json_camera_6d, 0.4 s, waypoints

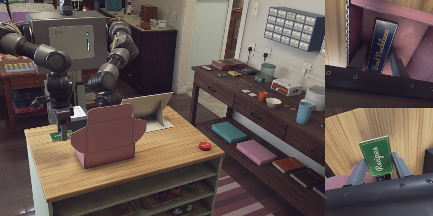R -387 99 1270, -7 90 43, -47 -41 78, 55. L -225 161 1369, -7 90 43, 47 41 -78, 49. Base. Camera 771, 7 -90 -43
{"right": {"position": [-0.387, 0.099, 1.270], "rotation": [-0.878, 0.147, -0.455, -0.473, -0.410, 0.780], "gripper": 0.055}, "left": {"position": [-0.225, 0.161, 1.369], "rotation": [0.882, -0.142, 0.449, 0.465, 0.413, -0.783], "gripper": 0.049}, "base": [0.000, 0.000, 0.000]}

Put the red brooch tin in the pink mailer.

{"right": {"position": [-0.387, 0.099, 1.270], "rotation": [-0.878, 0.146, -0.455, -0.473, -0.411, 0.780], "gripper": 0.045}, "left": {"position": [-0.205, 0.093, 1.345], "rotation": [0.873, -0.149, 0.464, 0.482, 0.407, -0.776], "gripper": 0.076}, "base": [0.000, 0.000, 0.000]}
